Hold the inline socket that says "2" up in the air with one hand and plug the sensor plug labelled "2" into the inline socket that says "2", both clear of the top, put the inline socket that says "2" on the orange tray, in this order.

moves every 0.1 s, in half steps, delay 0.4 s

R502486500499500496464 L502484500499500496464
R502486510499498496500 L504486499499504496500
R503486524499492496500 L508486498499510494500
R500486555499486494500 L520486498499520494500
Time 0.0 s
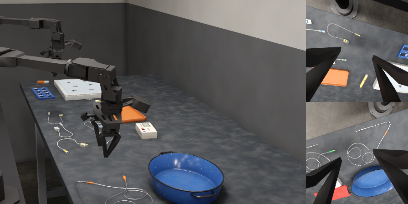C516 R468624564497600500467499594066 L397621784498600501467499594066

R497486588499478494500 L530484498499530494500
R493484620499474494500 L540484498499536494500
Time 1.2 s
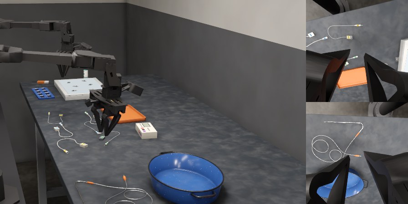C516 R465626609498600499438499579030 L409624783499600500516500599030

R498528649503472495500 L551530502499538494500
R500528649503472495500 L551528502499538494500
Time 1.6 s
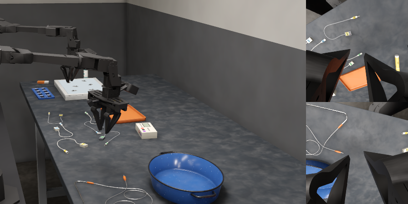C516 R464633631499600499426500567030 L415630783498600500538500593030

R499530651503472495500 L551528502498538492500
R498530647503470495500 L549528503499538494500
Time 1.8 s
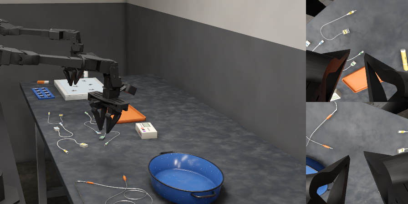C516 R463636642499600499421500561030 L419634783498600500548500588030

R497530641503470495500 L547528503499538494500
R497526629503470495500 L543526502499538494500
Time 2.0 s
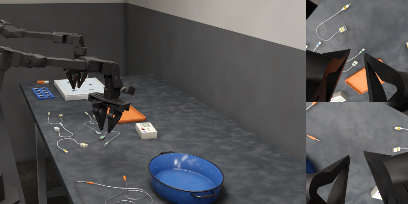C516 R463640654499600499416500555030 L422638783499600500558500582030

R498524615503470495500 L539526503499538494500
R500518594503472495500 L535522501498536492500
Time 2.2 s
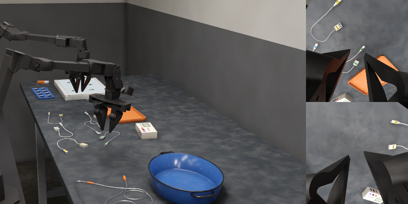C516 R463644665499600498412500548030 L425642783499600500567500575030

R502514573503474495500 L529518503498532492500
R502506553503478495500 L523508502498526492500
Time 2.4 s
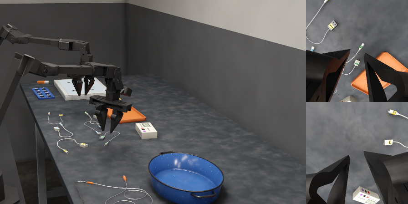C516 R462648675500600498409500541030 L428646783499600500575501566030

R503498536505484495500 L519500502499518494500
L515492501499512494500
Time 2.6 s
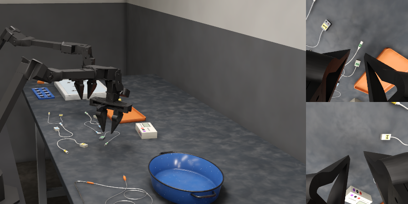C516 R462651683500600498406501534030 L430649783499600500582501558030

R503484516506494497500
hold
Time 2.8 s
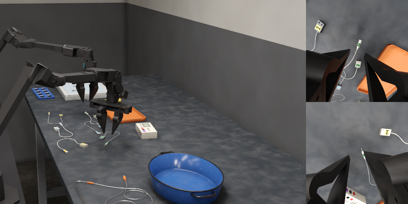C516 R462654687500600497404501528030 L431652783500600500586500551030

hold
hold
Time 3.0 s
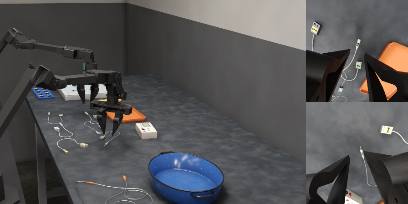C516 R462655688500600498403501525030 L432653783499600500588500547030

R498474511505498495491 L507472505499500494491
R494470513507498495500 L505468507498500492500
